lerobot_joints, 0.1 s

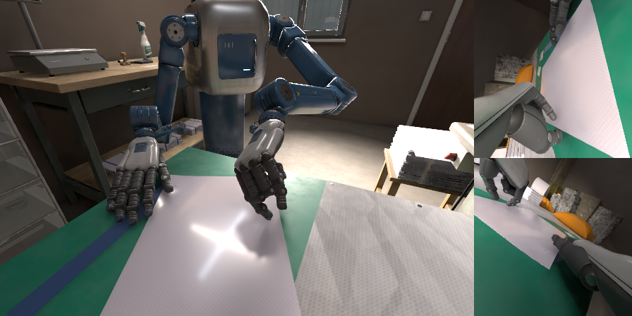R joints -5 16 13 125 15 -67 10, 652 -404 642, 32 2 -95, 93 -18 31, 42, tips 79 147 106, 38 203 138, 6 218 145, -25 205 138, -56 172 124. L joints 59 12 -68 88 24 -60 -7, 848 -135 720, 58 21 -79, -39 92 -4, 10, tips 20 -45 176, 22 -92 179, 9 -62 105, -14 -57 94, -30 -55 85. Torso joints 188. Camera 1182 -333 1062, -83 27 -49, 31 95 0
{"right_j1.pos": -4.6, "right_j2.pos": 15.6, "right_j3.pos": 12.5, "right_j4.pos": 124.7, "right_j5.pos": 14.5, "right_j6.pos": -66.8, "right_j7.pos": 10.0, "right_grip.pos": 31, "right_thumb_x.pos": 78.7, "right_thumb_y.pos": 147.4, "right_thumb_z.pos": 106.0, "right_index_x.pos": 37.8, "right_index_y.pos": 203.3, "right_index_z.pos": 137.7, "right_middle_x.pos": 6.4, "right_middle_y.pos": 217.7, "right_middle_z.pos": 144.6, "right_ring_x.pos": -24.9, "right_ring_y.pos": 205.5, "right_ring_z.pos": 138.2, "right_little_x.pos": -56.4, "right_little_y.pos": 171.9, "right_little_z.pos": 124.5, "left_j1.pos": 58.6, "left_j2.pos": 11.7, "left_j3.pos": -68.0, "left_j4.pos": 87.8, "left_j5.pos": 23.6, "left_j6.pos": -60.1, "left_j7.pos": -6.8, "left_grip.pos": 7, "left_thumb_x.pos": 20.1, "left_thumb_y.pos": -45.5, "left_thumb_z.pos": 176.1, "left_index_x.pos": 21.9, "left_index_y.pos": -91.6, "left_index_z.pos": 178.7, "left_middle_x.pos": 8.9, "left_middle_y.pos": -61.9, "left_middle_z.pos": 105.2, "left_ring_x.pos": -14.4, "left_ring_y.pos": -57.1, "left_ring_z.pos": 94.0, "left_little_x.pos": -30.2, "left_little_y.pos": -55.2, "left_little_z.pos": 84.7, "t1.pos": 187.8}

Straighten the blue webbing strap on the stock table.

{"right_j1.pos": -5.5, "right_j2.pos": 16.4, "right_j3.pos": 13.7, "right_j4.pos": 125.1, "right_j5.pos": 16.3, "right_j6.pos": -67.9, "right_j7.pos": 10.0, "right_grip.pos": 30, "right_thumb_x.pos": 78.7, "right_thumb_y.pos": 147.4, "right_thumb_z.pos": 106.0, "right_index_x.pos": 38.4, "right_index_y.pos": 203.6, "right_index_z.pos": 138.0, "right_middle_x.pos": 5.7, "right_middle_y.pos": 214.5, "right_middle_z.pos": 148.4, "right_ring_x.pos": -25.1, "right_ring_y.pos": 203.1, "right_ring_z.pos": 141.1, "right_little_x.pos": -57.1, "right_little_y.pos": 174.7, "right_little_z.pos": 120.8, "left_j1.pos": 58.5, "left_j2.pos": 11.8, "left_j3.pos": -68.0, "left_j4.pos": 87.6, "left_j5.pos": 23.7, "left_j6.pos": -59.9, "left_j7.pos": -6.8, "left_grip.pos": 10, "left_thumb_x.pos": 24.1, "left_thumb_y.pos": -40.5, "left_thumb_z.pos": 178.0, "left_index_x.pos": 21.7, "left_index_y.pos": -91.2, "left_index_z.pos": 178.6, "left_middle_x.pos": 8.8, "left_middle_y.pos": -61.5, "left_middle_z.pos": 104.6, "left_ring_x.pos": -14.5, "left_ring_y.pos": -57.0, "left_ring_z.pos": 94.1, "left_little_x.pos": -29.8, "left_little_y.pos": -55.3, "left_little_z.pos": 84.3, "t1.pos": 187.4}
